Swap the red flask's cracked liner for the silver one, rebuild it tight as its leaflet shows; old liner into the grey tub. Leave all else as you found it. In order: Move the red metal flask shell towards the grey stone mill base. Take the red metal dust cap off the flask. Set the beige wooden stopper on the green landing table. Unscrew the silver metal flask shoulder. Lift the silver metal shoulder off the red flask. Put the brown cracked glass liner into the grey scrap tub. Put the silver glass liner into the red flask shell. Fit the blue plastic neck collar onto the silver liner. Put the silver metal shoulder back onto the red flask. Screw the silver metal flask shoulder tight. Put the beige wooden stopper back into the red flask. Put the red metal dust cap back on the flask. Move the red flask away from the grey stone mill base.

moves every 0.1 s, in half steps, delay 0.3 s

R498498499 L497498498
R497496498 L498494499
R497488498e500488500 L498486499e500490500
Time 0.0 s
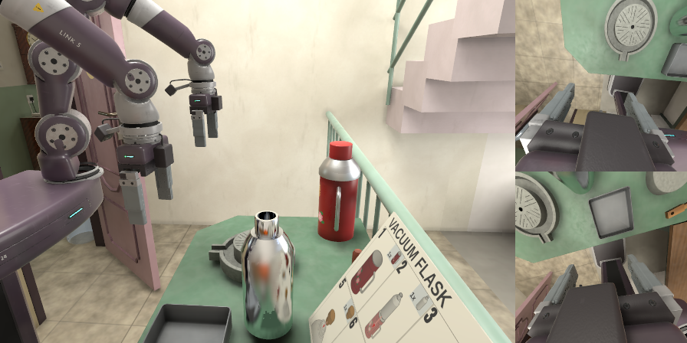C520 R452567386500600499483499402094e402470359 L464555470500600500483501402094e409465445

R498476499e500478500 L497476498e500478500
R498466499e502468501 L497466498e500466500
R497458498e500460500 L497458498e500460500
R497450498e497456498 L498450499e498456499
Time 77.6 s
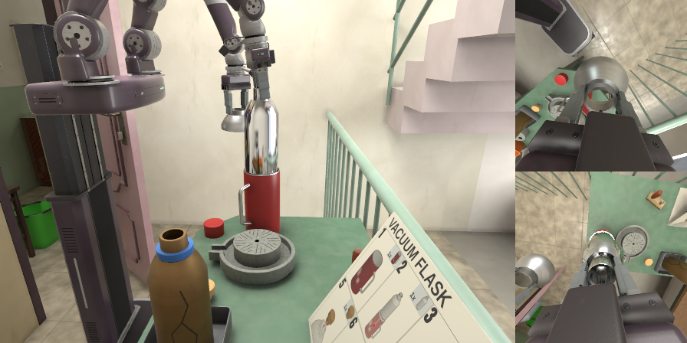C520 R504529487512599503523500403046e444429473 L481547545500600500578500562057e445430549

R494574498501502498500
R494580498
R494582498501500496500
R494582498
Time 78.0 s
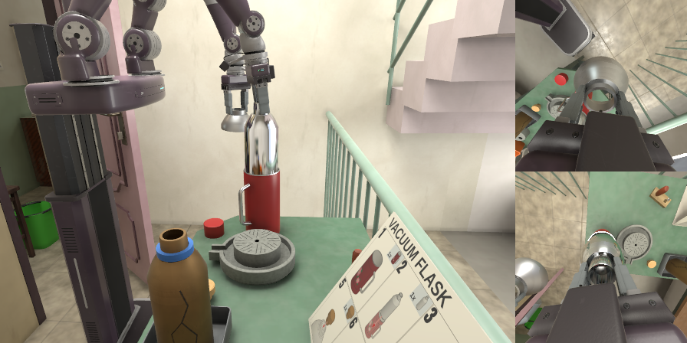C520 R504540487511599503523500403046e448434474 L480547545500600500578500562057e445430549

R493576499
R493568499
R494552498
R497534498
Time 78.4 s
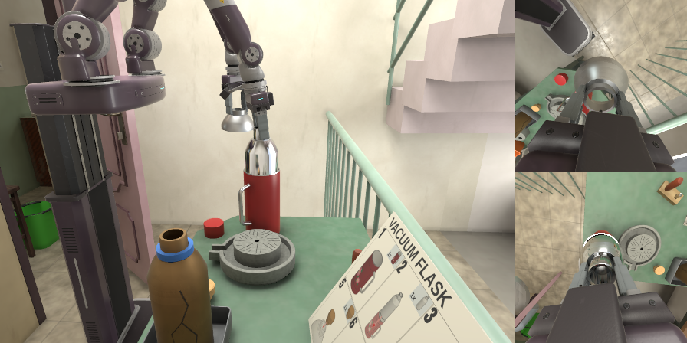C520 R503559486513599503523500403046e456445475 L481547545500600500578500562057e445430549

R497526498
R496522499
R496514499
R497500498500500500500
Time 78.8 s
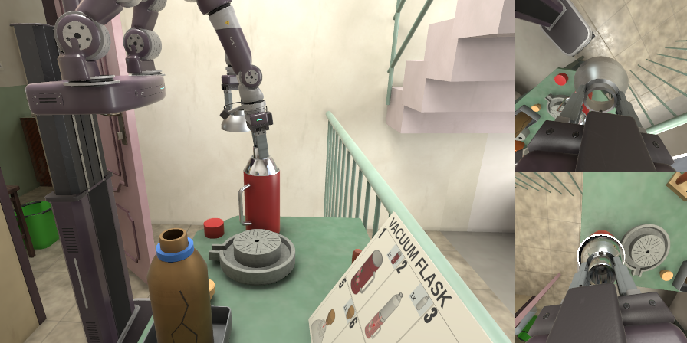C520 R503572486513599503523500403046e460455476 L481547545500600500578500562057e445430549

hold
hold
R497500500500500500526
hold
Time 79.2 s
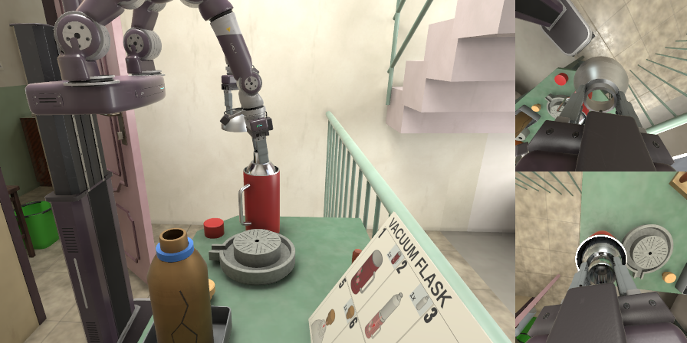C520 R503575486514599504523500403046e461457477 L481547545500600500578500562057e445430549

hold
hold
R498494499
R498472499
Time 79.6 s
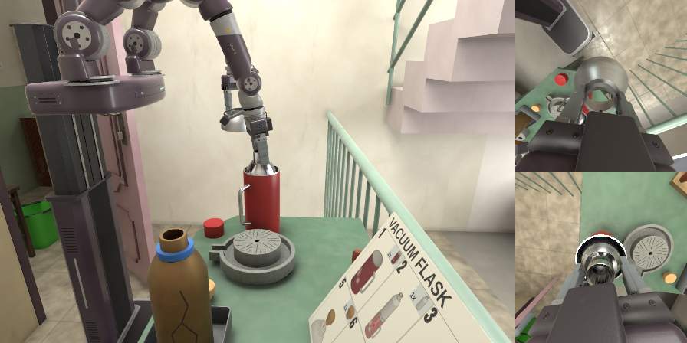C520 R503575486514599504523500403072e461457477 L481547545500600500578500562057e445430549

R495446496500500500512
R492434481500504500500
R485438461499510502500
R475460430499518502500
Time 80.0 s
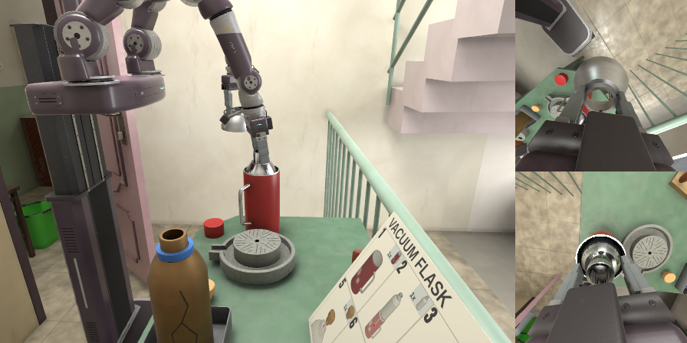C520 R503573486514599504523500403072e460455476 L481547545500600500578500562057e445430549

R471486404499524504500
R468500392499528504500
R466502390499530504500
R463502393499532504500
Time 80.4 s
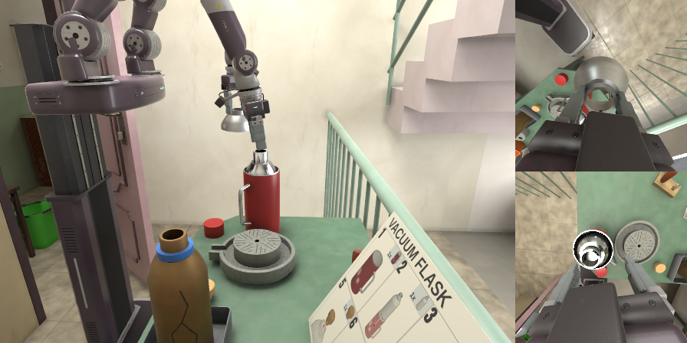C520 R500561478514599502516500401084e455445471 L480547545500600500578500562057e445430549

R463500393498532506500
R465500395499532504500e497496435 Le498500499
R465500392499534504500
R465502392499534504500
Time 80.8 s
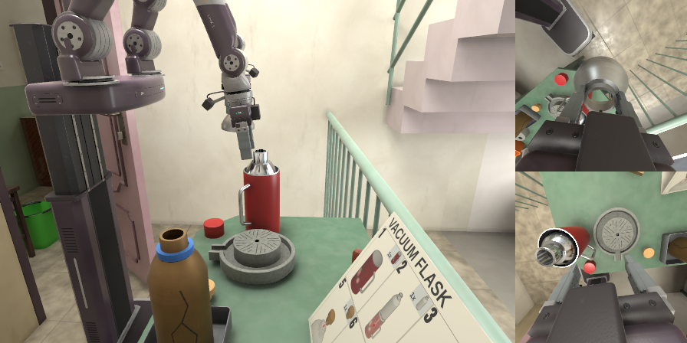C520 R493561455511599500494501400084e453442457 L481547545500600500578500562057e445430549

R465502395499534504500
R463502393499536504500
R463502393499534504500
R463502393499532504500
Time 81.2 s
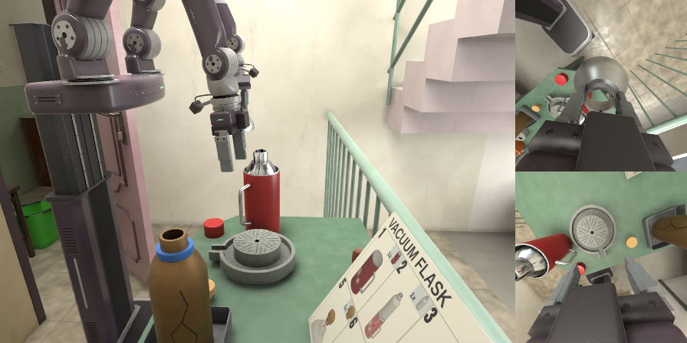C520 R485562432508600499470501405084e451442443 L480547545500600500578500562057e445430549

R467500396500532503500
R465500395500532503500
R465500395500530503500
R467502396500528503500
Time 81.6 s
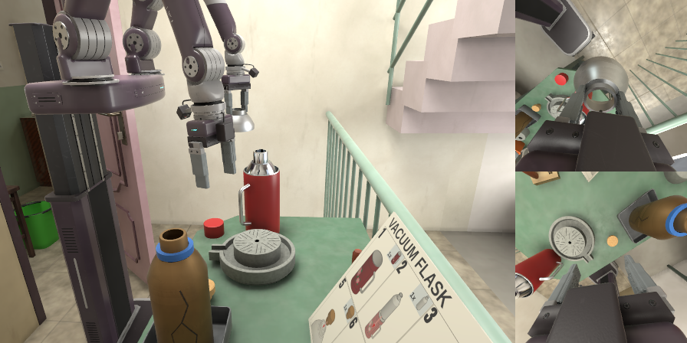C520 R478562409505600498447501415084e447444428 L481547545500600500578500562057e445430549

R465502398500526503500
R468500407500522503500
R475500425500518503500
R482500445499512502500
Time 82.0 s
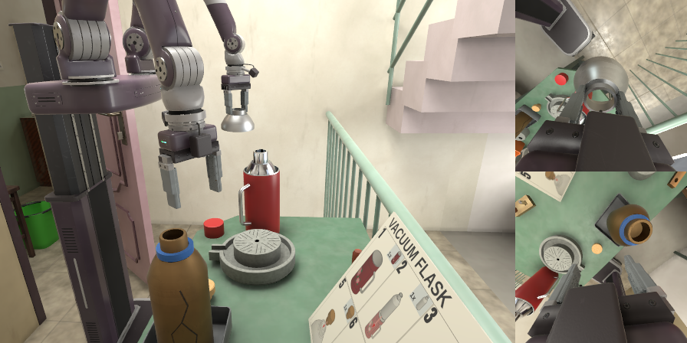C520 R470563386502600500429501429084e441448415 L481547544500600500578500562057e445430549

R487498467499508502500
R494496485
hold
hold
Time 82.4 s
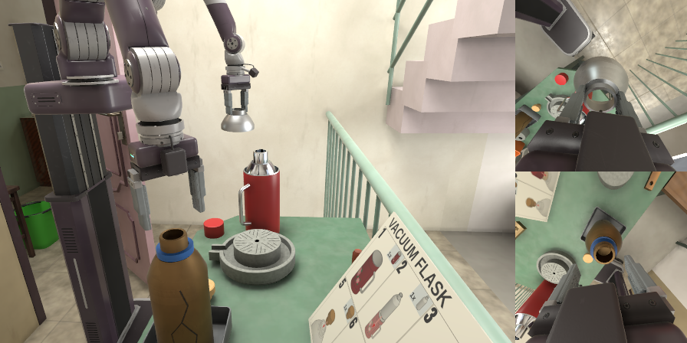C520 R465563369501600501420501440084e437453406 L481547544500600501578500562057e445430549

R498498503
hold
hold
hold
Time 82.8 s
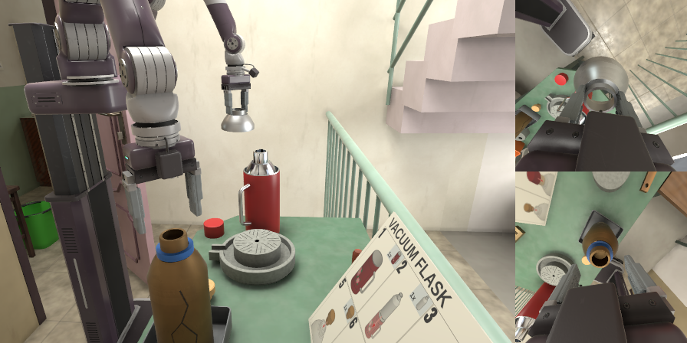C520 R464563367500600501419500441084e436454405 L481547545500600501578500562057e445430549

R499498504
hold
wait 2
R499514502
R500532503
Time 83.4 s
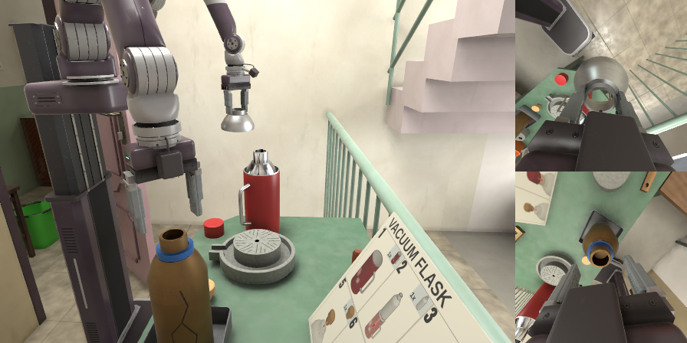C520 R464563368500600500419500441084e436454405 L481547544500600501578500562057e445430549

R500542503
R500544503
R500542503498498499500
R500534503
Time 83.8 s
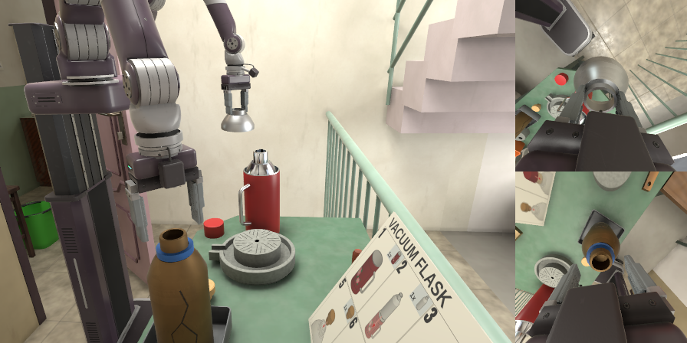C520 R464568368500600501419500441084e437457404 L480547544500600500578500562057e445430549

R498516503
hold
hold
R499498502
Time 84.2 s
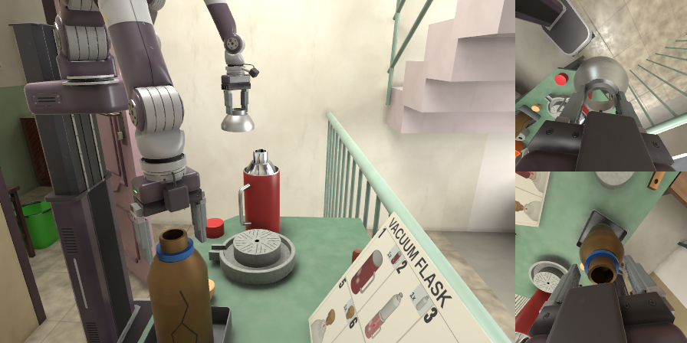C520 R465577368500600501420500440084e439464402 L481547544500600501578500562057e445430549

R499498502500500500460
R499498502500500500460
R499498502500500500460
R498496503500500500490
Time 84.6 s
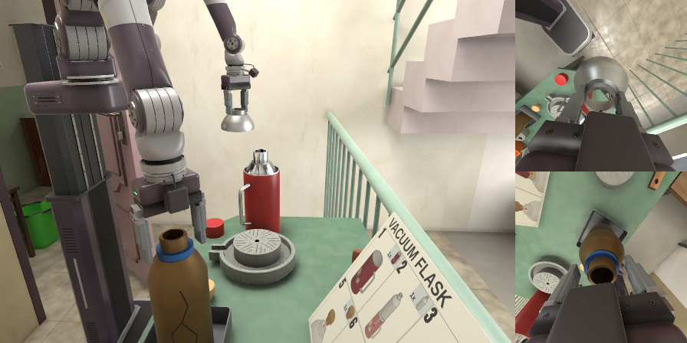C520 R465577368500600500420500440078e439465402 L480547545500600501578500562057e445430549

R498494503500500500490
R499484502500500500490
R499470502
R498458503
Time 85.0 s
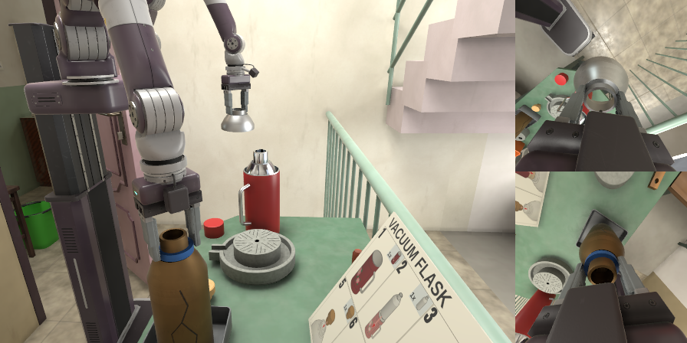C520 R465577368500600500420500440061e439465402 L481547544500600501578500562057e445430549

R498452503
R496452502
R496458502500500500500
R499474502
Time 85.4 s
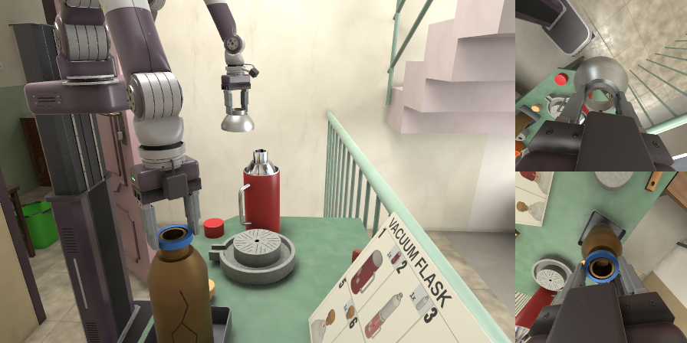C520 R465571368500600500420500440061e438460403 L481547544500600501578500562057e445430549

hold
hold
hold
R503498520500496500500
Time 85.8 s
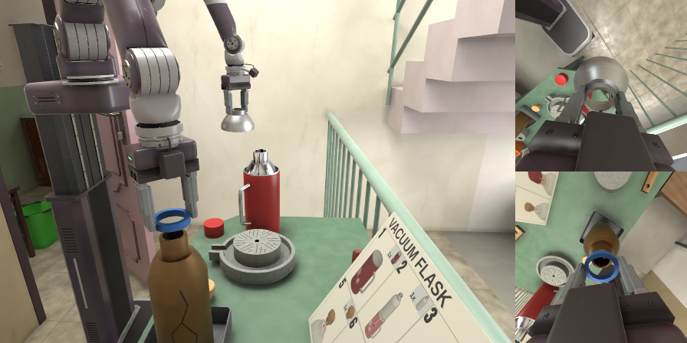C520 R465564368500600500420500440061e437454405 L480547545500600501578500562057e445430549

R508496542500492500500
R517494566500486500500
R524494587500480500500
R527494599500476500500
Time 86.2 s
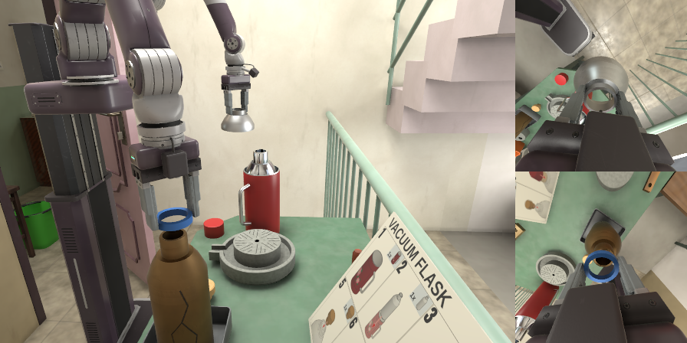C520 R466564370500600500421500439061e437454406 L481547544500600501578500562057e445430549

R528494608500474500500
R528494608501472498500
R529496606503472500500
R528496608503470500500
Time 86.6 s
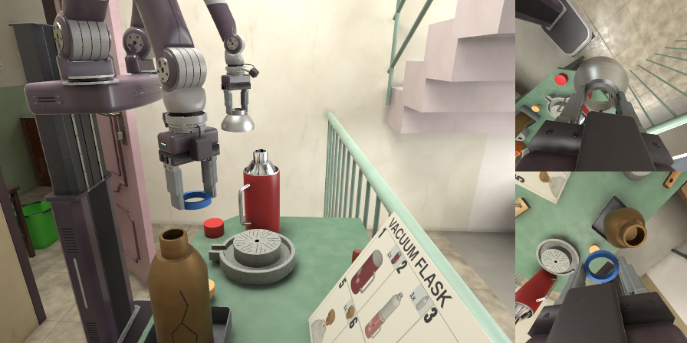C520 R472563389500600499432499427061e442449415 L481547545500600501578500562057e445430549

R531494607501468498500
R530494609502468501500
R530494609502466501500
R530496609503466500500
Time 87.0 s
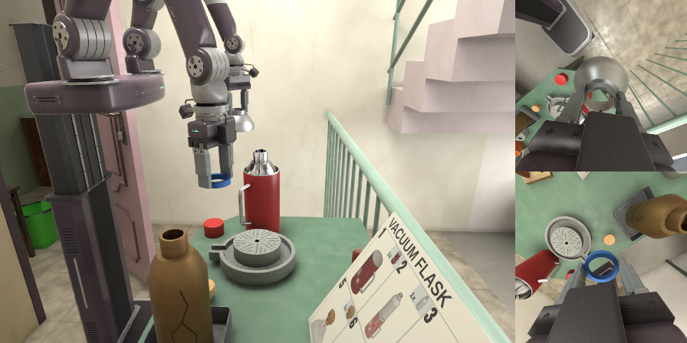C520 R479562412500600499450499414061e448445429 L481547544500600501578500562057e445430549

R531496607503466500500
R531496607503466500500
R532494608501466498500
R531494607501468498500
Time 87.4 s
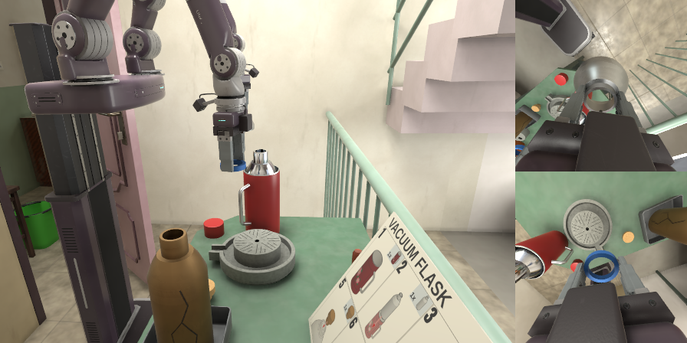C520 R486562435499600499473499404061e453443443 L481547545500600501578500562057e445430549

R529496606503468500500
R531496607503470500500
R529496606503472500500
R529498600503474500500
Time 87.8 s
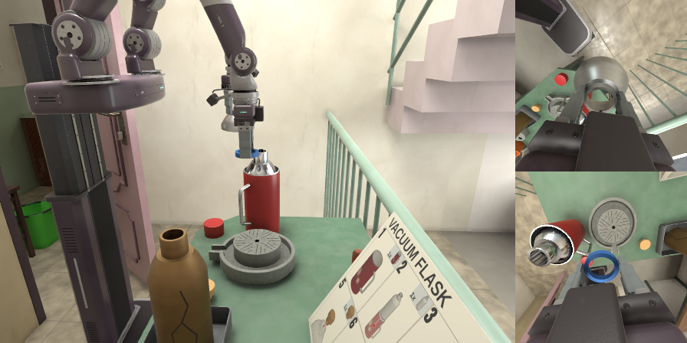C520 R494561459500600499497499400061e456444458 L481547545500600501578500562057e445430549

R527502586503478500500
R517516556501486498500
R508526529501492498500
R501518508
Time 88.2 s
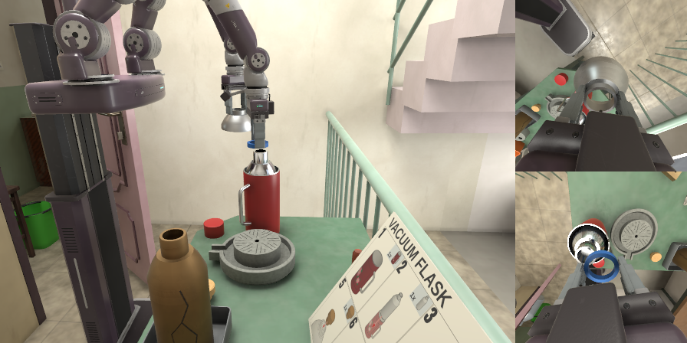C520 R501561481499600499518499402061e459447472 L481547545500600500578500562057e445430549

hold
R498498499
hold
hold
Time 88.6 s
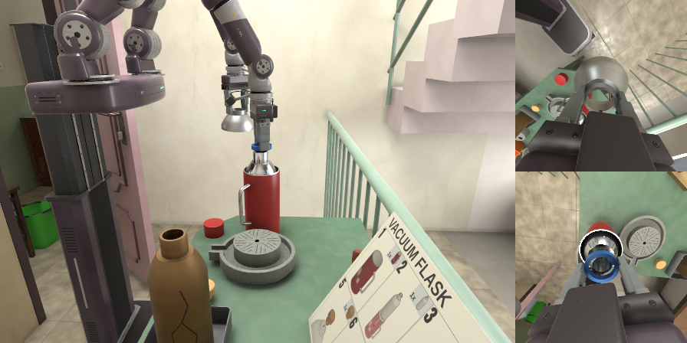C520 R503565486500600500523500403061e461452477 L481547545500600500578500562057e445430549

hold
R497500498
R498500496
hold
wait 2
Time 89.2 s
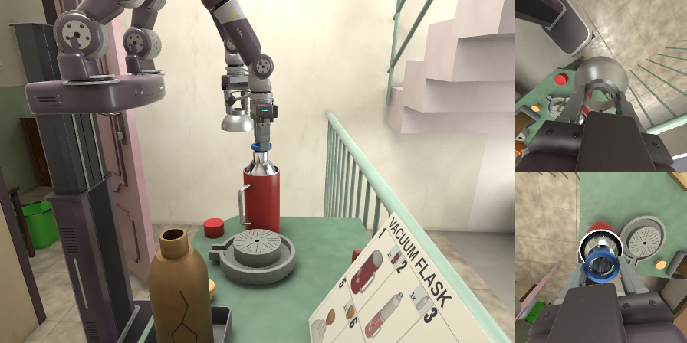C520 R503565486500600500523500403061e461452477 L481547545500600500578500562057e445430549

R494506501
R492516501
R493522499
R497522500
R497522500
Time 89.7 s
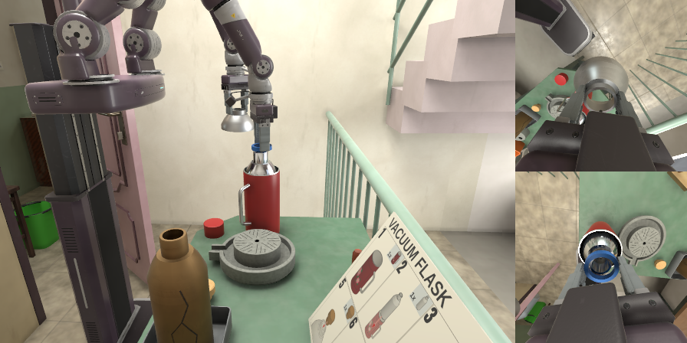C520 R502566486500600500523500403061e461453477 L481547545500600500578500562057e445430549

R496522499
R497522498
R498522499
R498512499
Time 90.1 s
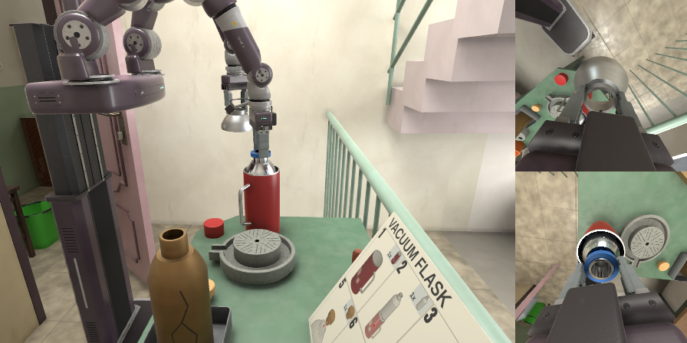C520 R502571486500600500523500403061e462457477 L481547545500600500578500562057e445430549

hold
hold
R497500500500500500523
hold
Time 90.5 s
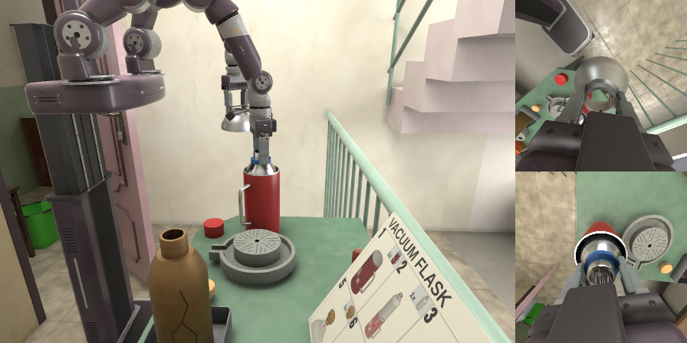C520 R502575486500600500523500403061e464460477 L481547545500600500578500562057e445430549

R498498499
hold
R498484499
R497458500
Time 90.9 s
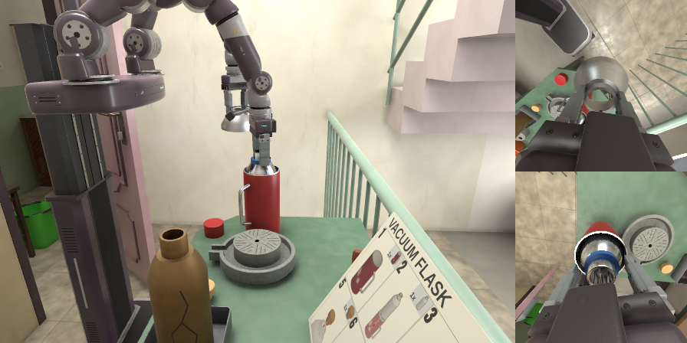C520 R502576486500600500523500403084e464460478 L481547545500600500578500562057e445430549

R492440497500500497460
R485432491502500494460
R469446481504502485460
R450472466505506474482
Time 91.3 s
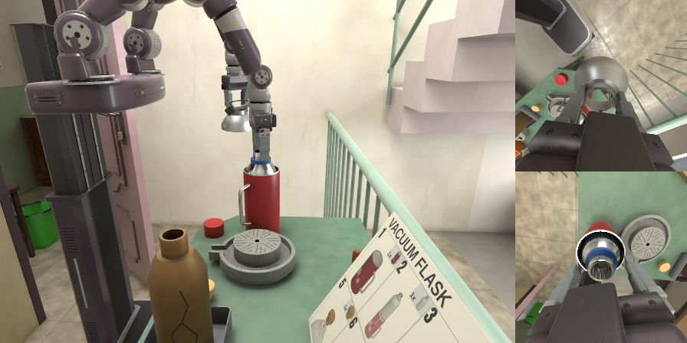C520 R502570486500600500523500403084e462457477 L481547545500600500578500562057e445430549

R439492458507508468500
R437500457507508465500
R443512459505508464500
R453526463506508466500e498522483
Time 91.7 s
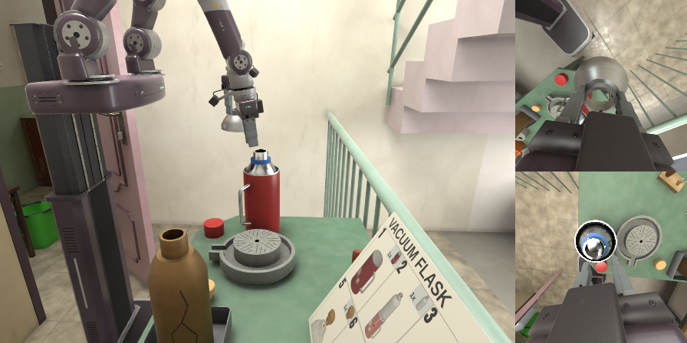C520 R494561481515599503520500402036e454444474 L481547545500600500578500562057e445430549

R463540469504508465500e519552489
R473554476504506462500
R477566480504506462500
R481572483504504462500
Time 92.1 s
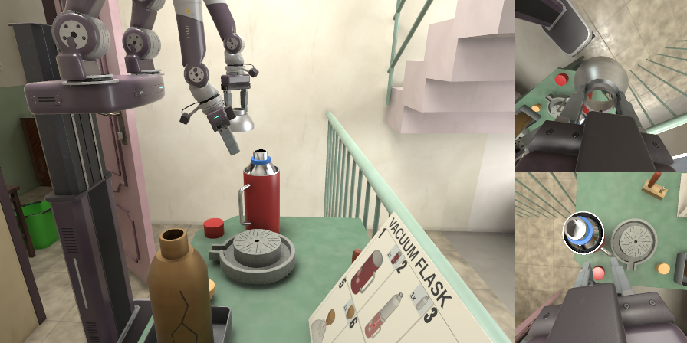C520 R482565473541591506515500401036e449443469 L480547545500600500578500562057e445430549

R481576485504504462500
R481576485503504460500
R483568487503504464500
R483552489502504474500
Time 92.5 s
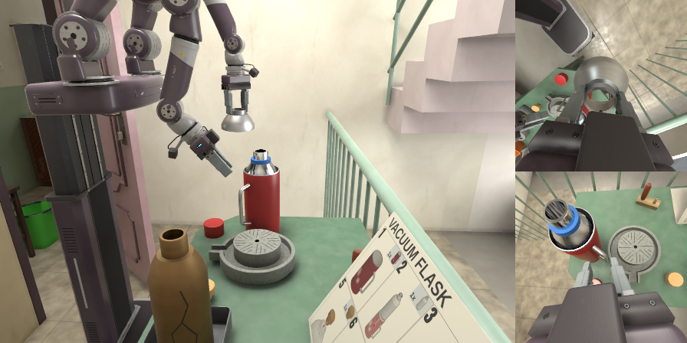C520 R478580470564576507511500401036e455465467 L481547545500600500578500562057e445430549

R488534493501502483500
hold
R498504499
hold
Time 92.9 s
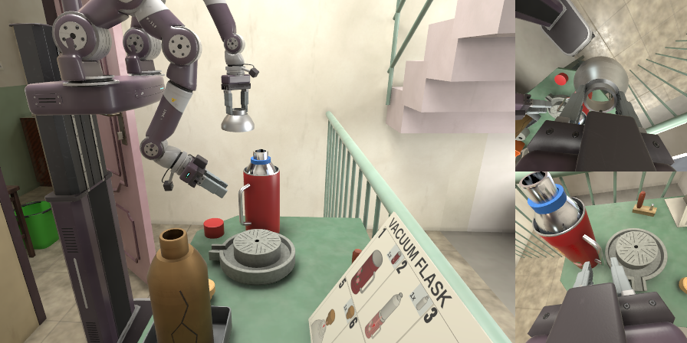C520 R475593467580560507508500400036e453493466 L481547545500600500578500562057e445430549

hold
hold
R516512505501500498500 L506498479498506499500
R535524510501498498500 L515498454498514499500
R545532510 L525498428498522499500
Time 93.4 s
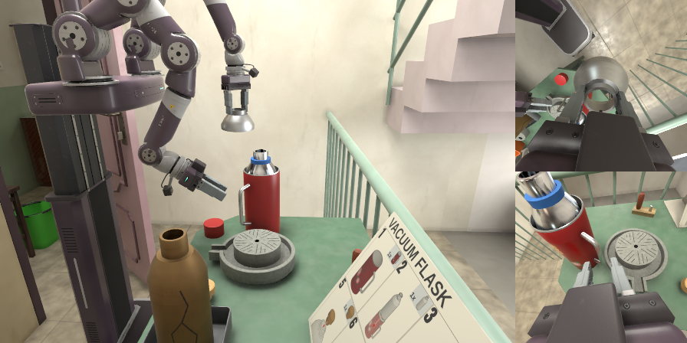C520 R475595467581558506508500400036e453497465 L481547545500600500578500562057e445431549

R546532505 L532498409497526498500
R543530503 L537496400497526498500
R535524504 L537496397497526498500
R518512503 L537498397496524499500
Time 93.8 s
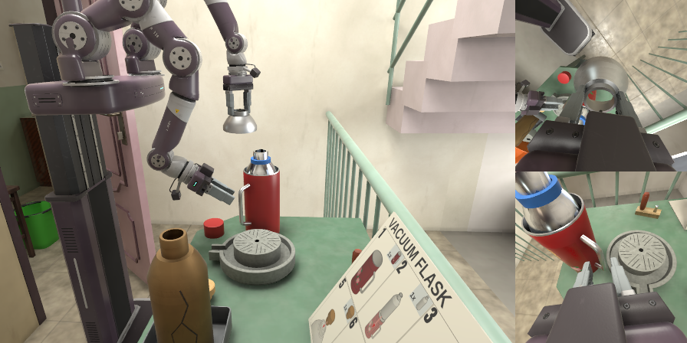C520 R481600469581558507509500400036e454500466 L484547536500600500584500554057e446432544

R503502502500500500464 L535498398494522498500
L537496397494520498500
L536500401496518499500
L528516421497514498500
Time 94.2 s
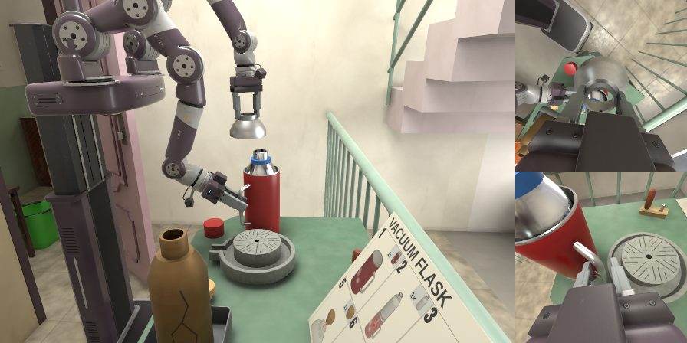C520 R489605469581558507509500400036e455504466 L492547513501600499593500538057e450437533

L520532445497510498500
R499498502 L510548475
L501558496
L498558503
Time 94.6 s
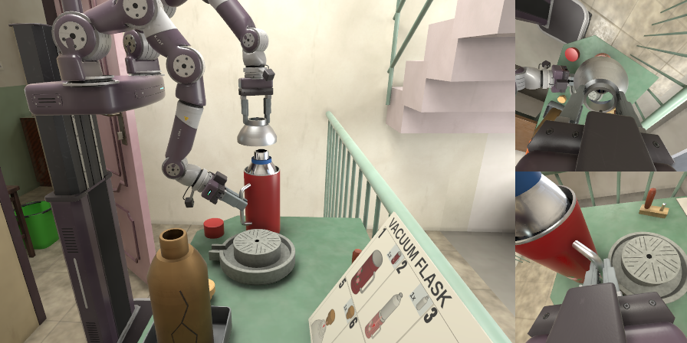C520 R489605469581558508509501400012e455504466 L499548493501600497597500525057e453446522

L498548503
L498528503
hold
L496500502
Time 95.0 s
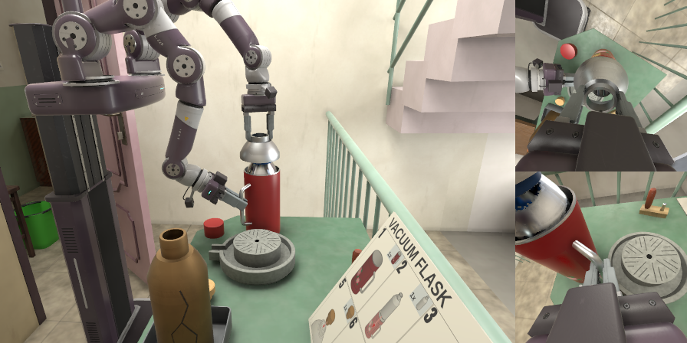C520 R489605469581558508509501400012e455504466 L501560489501600496597500523057e457456518

R499500502
hold
hold
hold
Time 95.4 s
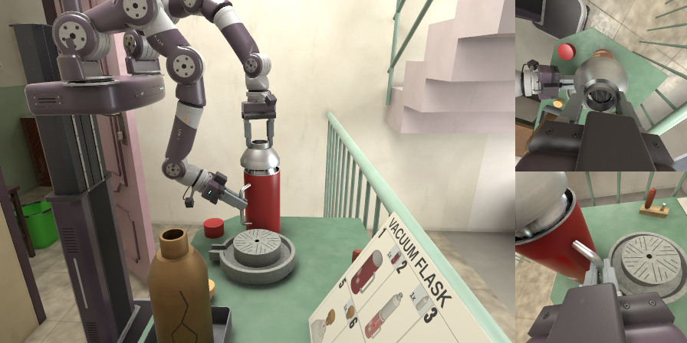C520 R489605469581558508509501400011e455504466 L501564489501600496597500523057e458458518

hold
L499498504
hold
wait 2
L502500497502500501500
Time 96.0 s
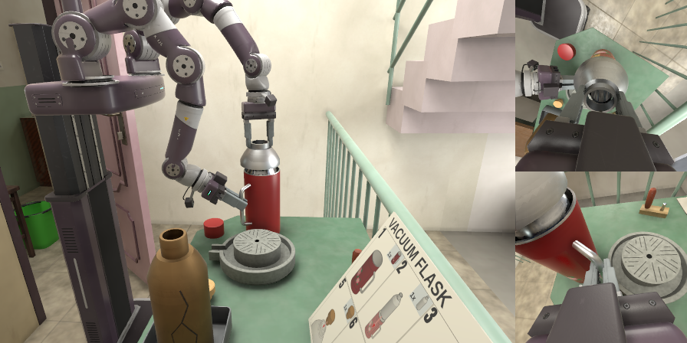C520 R489605469581558508509501400011e455504466 L501564489501600496597500523057e458458518

L509506492503500502500
L508512493
L501516498
L497518500
L496516502
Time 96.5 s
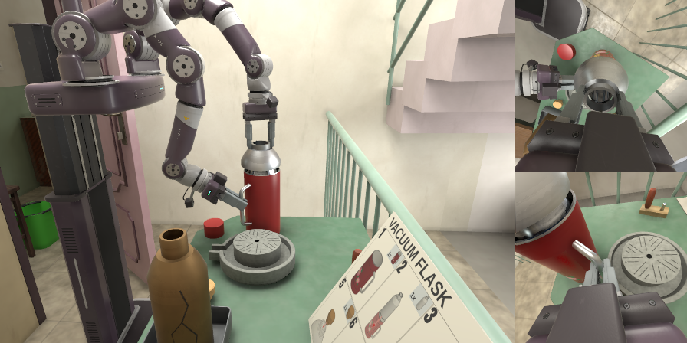C520 R489605469581558508509501400011e455504466 L502565488500600497597501523057e459461517

L498510503
hold
hold
hold
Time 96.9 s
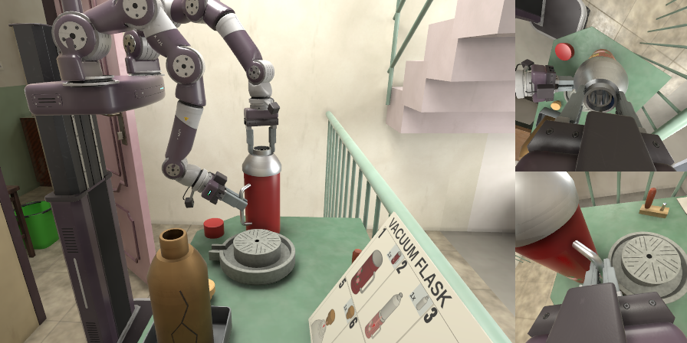C520 R489605469581558508509501400011e455504466 L502569488500600497597501523057e460464516

L502500501500544500500
L502500501500586500500
L502500501500600500500
L502500501500602500500
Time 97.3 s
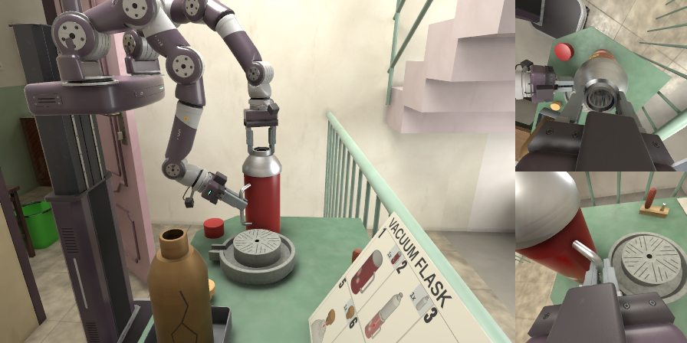C520 R489605469581558508509501400012e455504466 L502569488500600497597500523057e460464516

L500500500500602500500
L500500500500602500500
L498500499499602502500
L498500499499602502500
